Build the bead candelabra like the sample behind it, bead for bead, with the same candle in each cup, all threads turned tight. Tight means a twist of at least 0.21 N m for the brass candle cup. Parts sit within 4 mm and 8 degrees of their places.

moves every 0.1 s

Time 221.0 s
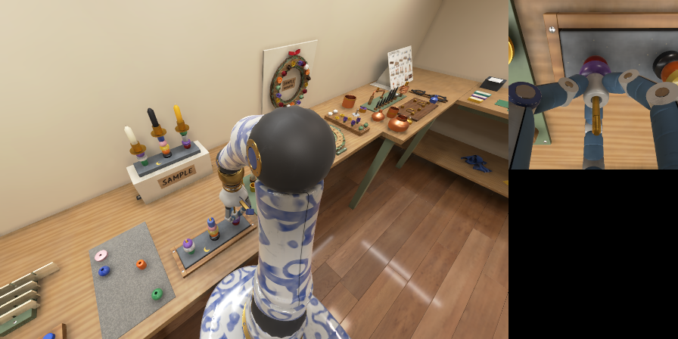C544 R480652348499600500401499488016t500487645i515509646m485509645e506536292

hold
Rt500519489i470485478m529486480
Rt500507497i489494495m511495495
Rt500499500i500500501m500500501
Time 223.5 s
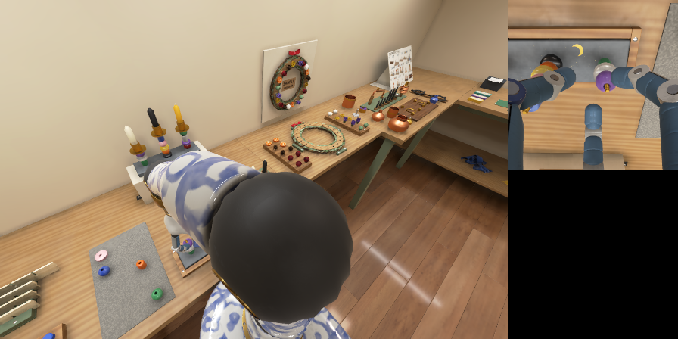C544 R450638316501600501401501488038t500473646i523514647m477514647e500535265

R465523462
R465524462
R465523463
R465522464499500502500
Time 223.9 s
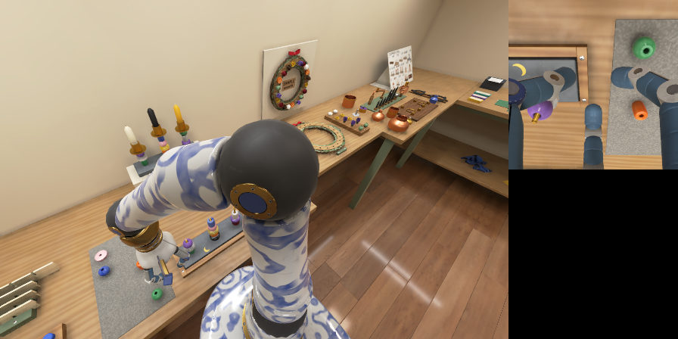C544 R435647300501600501401501488038t500473646i523514647m477514647e499535283

R466521464
R474517472
R483511482499500501500
R492505491
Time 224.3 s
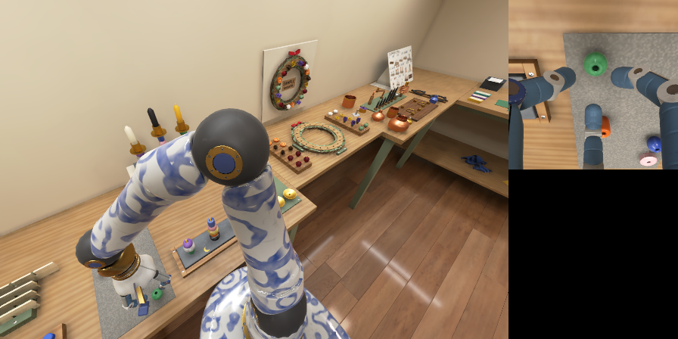C544 R425653290500600500401500488038t500473646i523514647m477514647e489540298

hold
hold
hold
R500507500
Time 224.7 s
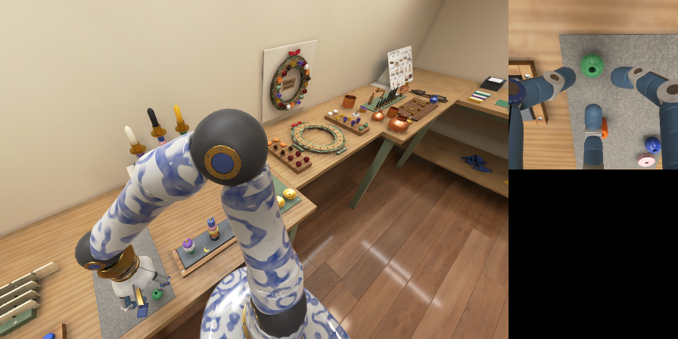C544 R425654290499600500401499488038t500473646i523514647m477514647e488540298

R499515500
R499522501
R500526501
R500522500
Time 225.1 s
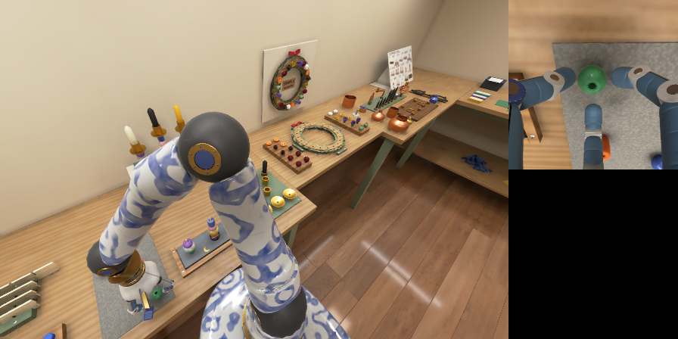C544 R425664290500600500401500488038t500473646i523514647m477514647e482543303

R500515499
hold
R500501500
hold
Rt500505500i495497500m505497500
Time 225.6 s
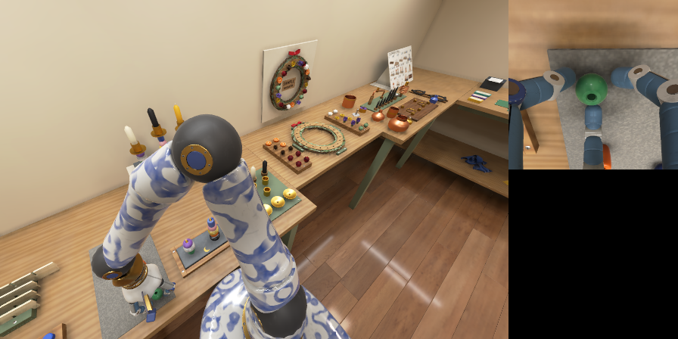C544 R425666290499600500401499488038t500473646i523514647m477514647e479545304

hold
Rt500505500m505497500
Rt500505500i495497500m505497500
Rt500505500i495497500m505497500
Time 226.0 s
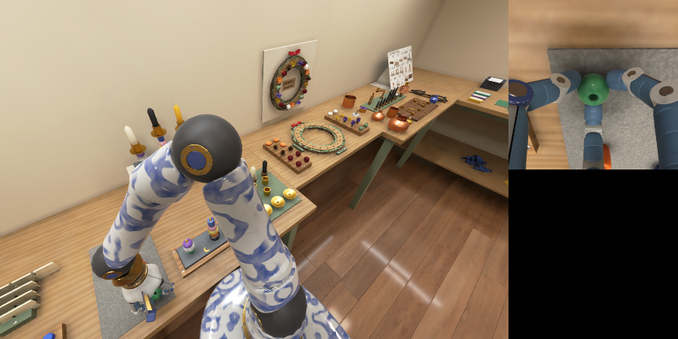C544 R425666290499600500401499488027t500479647i519511647m481511647e479545304

Rt500505498i493495497m508495497
Rt500517491i478487486m522487486
Rt500527483i467480473m534480473
Rt500530481i464479469m536479469
Ri465479471m535480471
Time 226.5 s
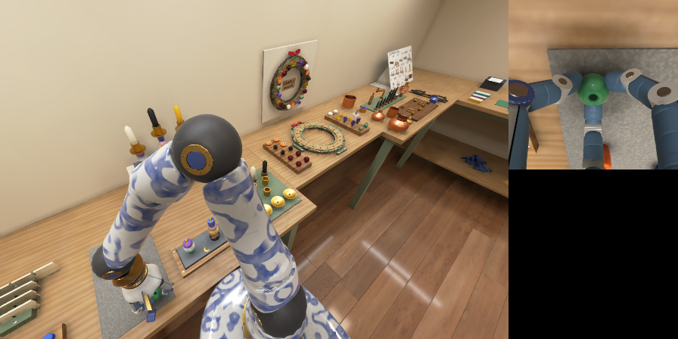C544 R425666290499600500401499488022t500481646i516510646m484509646e479545304

hold
hold
R500492500
R501484501
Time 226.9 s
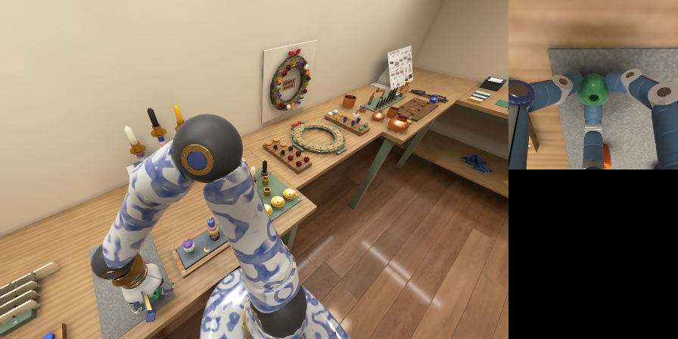C544 R425665290499600500401499488022t500481646i516511646m484509646e480544303

R507477507
R513473515
R521471523
R527472529
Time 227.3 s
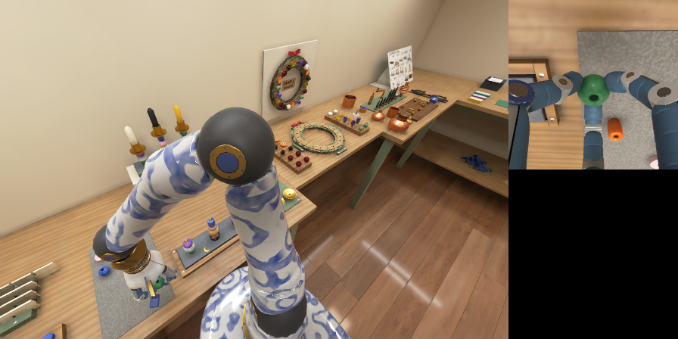C544 R430654296499600500401499488022t500481646i516511646m484509646e493539296

R530472532
R530473533i466477470
R530474533
R530475532
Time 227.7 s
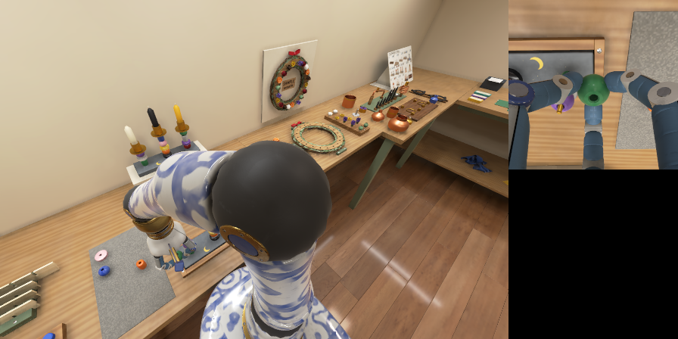C544 R441644308499600500401499488022t500481646i516510646m484509646e499535271

R531475534
R532477535
R533480535
R534482536
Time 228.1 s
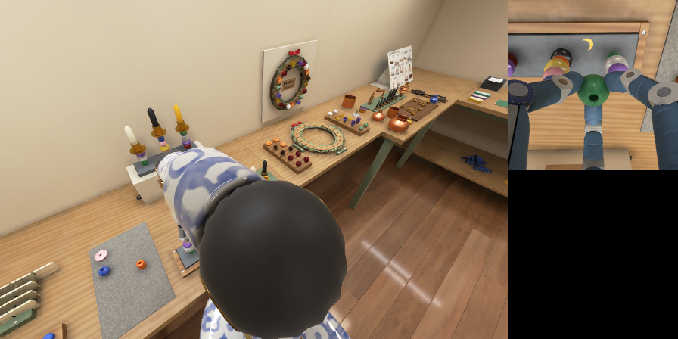C544 R456633324498600500401498488022t500481646i516510646m484509646e499535263

R535489537
R535496538
R534501538
R532502536
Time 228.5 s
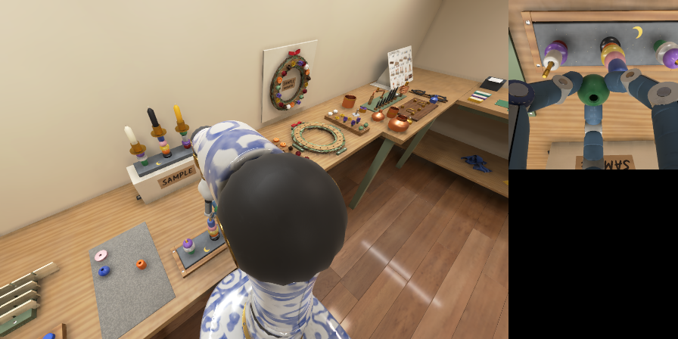C544 R471630339498600499401498488022t500481646i516510646m484509646e501534271

R525503527
R516502517
R508501509
R503501504501500499500
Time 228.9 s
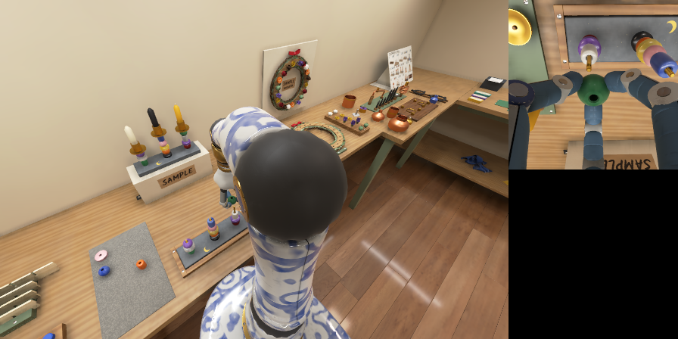C544 R478630348498600499401498488022t500481646i516510646m484509646e503534278

hold
hold
R501507500
R502514500
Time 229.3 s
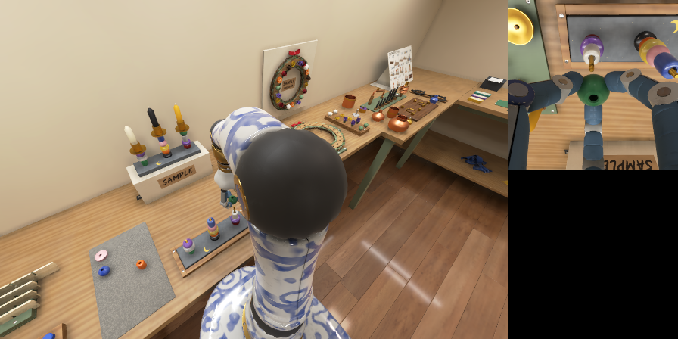C544 R479632348499600500401499488022t500481646i516510646m484509646e504534278

R502515500
R501515499
R500518500
R499521501
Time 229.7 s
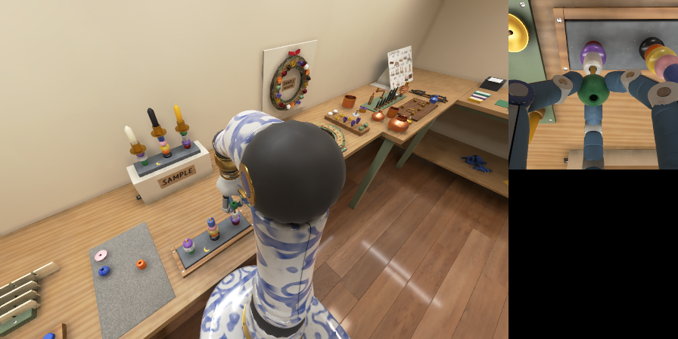C544 R479638348499600500401499488022t500481646i516510646m484509646e505535283

R500519500
R500514499
R500508500
hold
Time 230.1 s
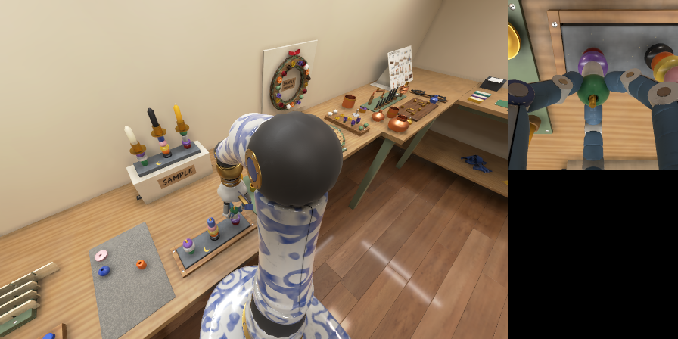C544 R479645348499600500401499488022t500481646i516510646m484509646e506535287

hold
hold
Rt500522488i473481480m528485481
Rt500508497i490493495m510494495
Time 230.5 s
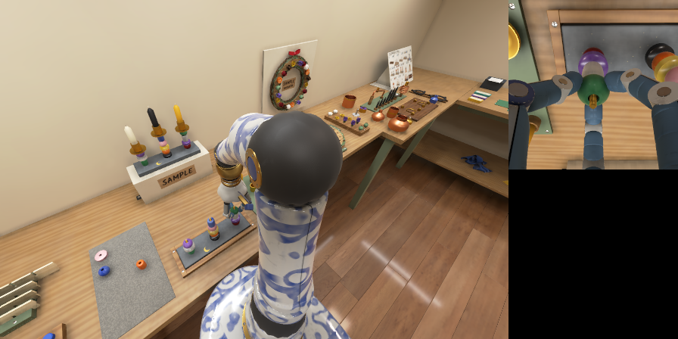C544 R479645348499600500401499488022t500481646i517510646m484510646e506535287

Rt500499500i500501500m499500500
Rt500499500i500501500m499500500
Rt500499500i501501500m499501500
Rt500498499i501500499m499501499
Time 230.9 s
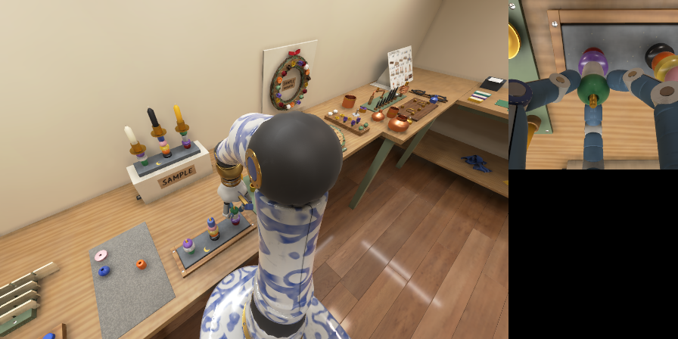C544 R479645348499600500401499488028t500478646i519512647m482511647e506535287

Rt500495499i505502499m495503499
Rt500494500i505502500m495503500
Rt500496501
Rt500499501m498501501
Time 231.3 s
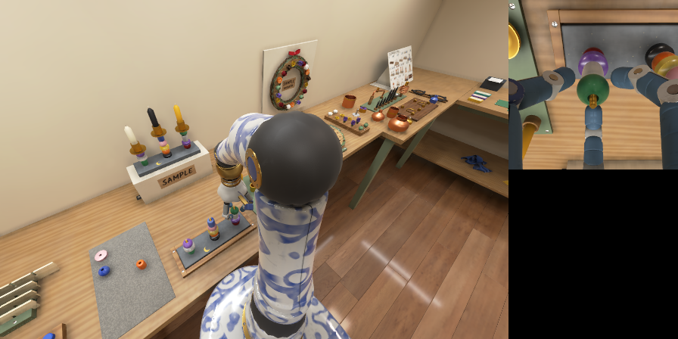C544 R479645348499600500401499488037t500473646i523514646m477513646e506535287

R500498500
R500492500
R501484500t500497500i503501500m497501500
R502475500500501500500t500491500i507504500m493504500
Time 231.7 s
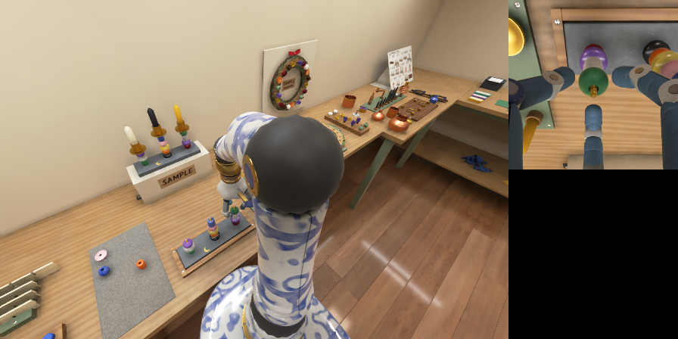C544 R479640348499600500401499488041t500471647i525514647m475514647e505535285

R506472503500502500500t500488500i511506500m489506500
R520486510499503500500
R535504517499503500500t500495500
R539521520500504500500i502501500
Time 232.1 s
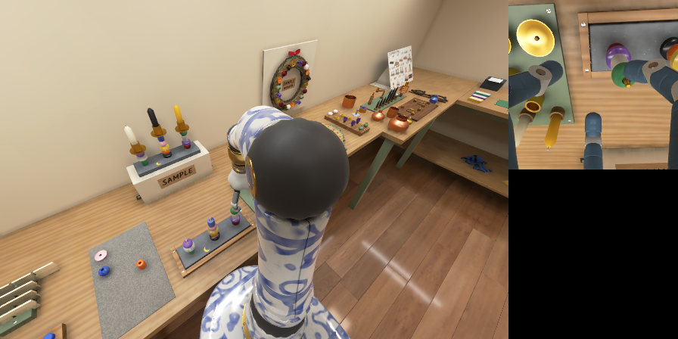C544 R489637353499600500400499492063t500461647i534520647m466520647e506535283

R537531518500504499500
R535536517500504499500e521507533
R533535517501503500500e523509532
R526527513501503500500e518508524
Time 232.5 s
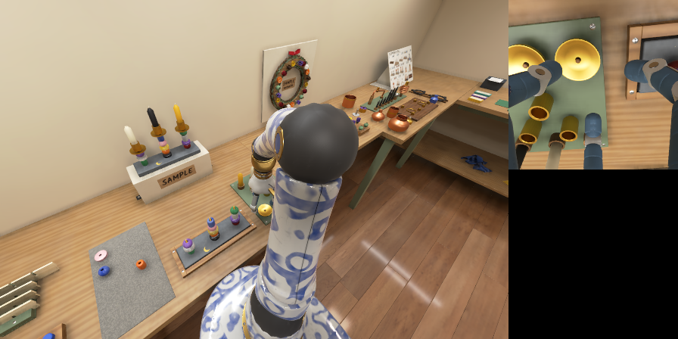C544 R503650359499600499400499497064t500460647i534520647m465520647e514537296

R516517507e510505516
R508509503501502499500
hold
hold
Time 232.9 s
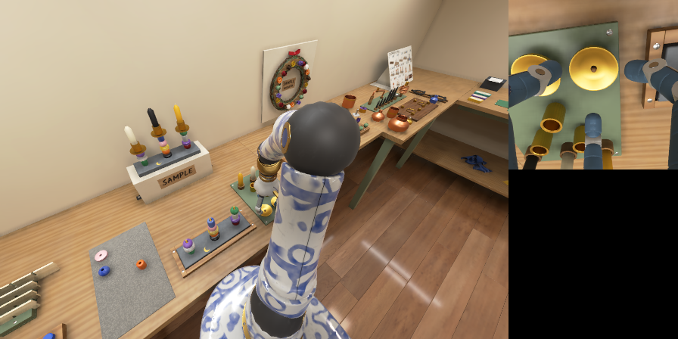C544 R507655361499600500400499500064t500460647i535520647m465520647e517539301

hold
R499505500
R498511499
R498516499
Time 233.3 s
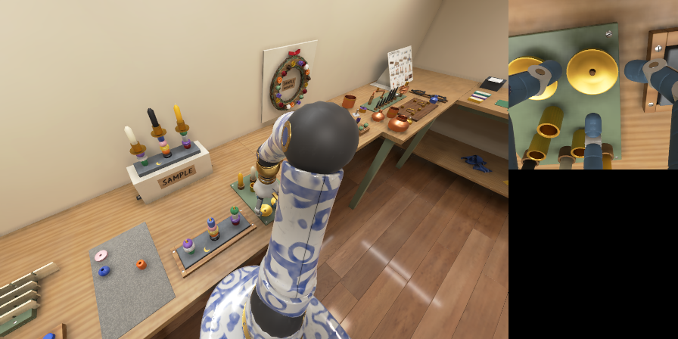C544 R507658361499600500400499500064t500460647i535520647m465520647e517539302

R499519499
R500517500
R500511500
R500505500
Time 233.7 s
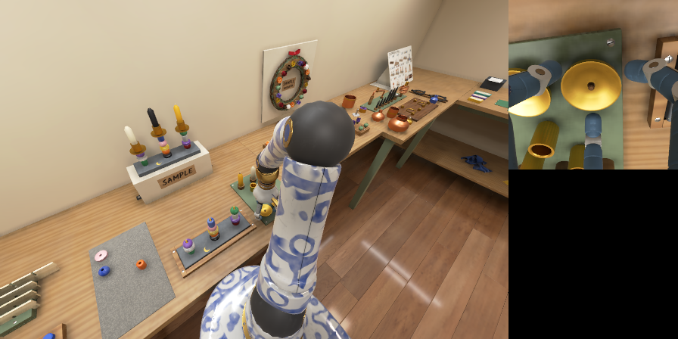C544 R507664361499600500400499500064t500460647i535520647m465520647e518542307

hold
hold
Rt500503500i497499500m503498500
Rt500505500i495497500m505497500
Rt500505500
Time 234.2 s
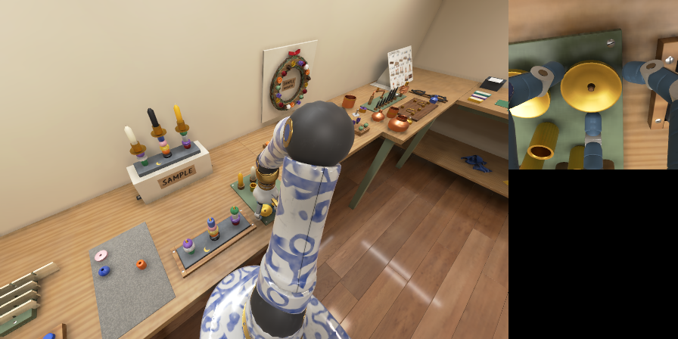C544 R507665361499600500400499500057t500464647i531518647m468518647e518542308

Rt500505500i496497500m505497500
Rt500503499i496498499m505497499
Rt500513496i484491494m516491494
Rt500523491i473484486m527484486
